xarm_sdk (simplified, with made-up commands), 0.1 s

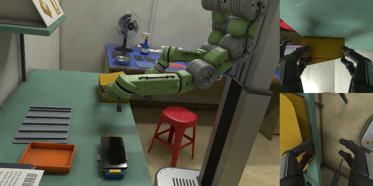R 407 -24 860, 49 13 -86, -85 -16 -50, 69, tips 19 -43 146, 18 42 146, -18 43 147, -18 -40 146. L 537 107 900, 19 -85 -49, 97 23 -1, 84, tips 19 50 147, 18 -50 146, -18 -50 146, -18 51 146. Base. Camera 478 1137 1336, -5 -92 -38, -99 0 13
right.set_servo_cartesian([407.3, -24.1, 860.3, -149.7, 1.8, -78.1])
right.set_gripper_position(468)
right.move_thumb(18.7, -43.0, 146.3)
right.move_index(18.4, 42.4, 146.3)
right.move_middle(-18.4, 43.5, 147.0)
right.move_ring(-18.4, -40.0, 145.9)
left.set_servo_cartesian([536.6, 107.2, 900.0, -178.7, 60.7, 104.2])
left.set_gripper_position(563)
left.move_thumb(18.6, 49.5, 147.0)
left.move_index(18.4, -50.0, 146.4)
left.move_middle(-18.4, -50.0, 146.3)
left.move_ring(-18.4, 50.7, 146.5)
base.move(0.0, 0.0, 0.0)

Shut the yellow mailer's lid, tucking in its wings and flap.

right.set_servo_cartesian([419.0, -22.4, 874.0, -149.9, 1.7, -78.2])
right.set_gripper_position(467)
right.move_index(18.4, 43.2, 146.6)
right.move_middle(-18.4, 43.2, 147.0)
right.move_ring(-18.4, -45.4, 146.1)
left.set_servo_cartesian([534.5, 106.5, 890.0, -180.2, 59.5, 102.6])
left.set_gripper_position(566)
left.move_thumb(18.6, 49.7, 147.0)
left.move_index(18.4, -50.3, 146.4)
left.move_middle(-18.4, -47.3, 147.3)
left.move_ring(-18.4, 51.7, 146.3)
